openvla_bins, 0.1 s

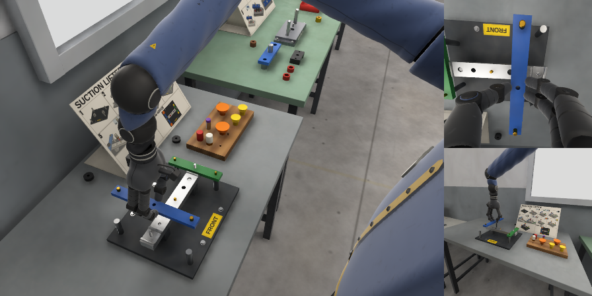R -176 140 874, -2 71 71, -41 64 -65, 24, tips 0 -24 176, 15 23 178, -15 23 178. Base. Camera 856, 0 -71 -71

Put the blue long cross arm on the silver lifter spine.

127 134 124 128 128 128 15 128 128 128 128 128 128 128 128 128 128 128 128
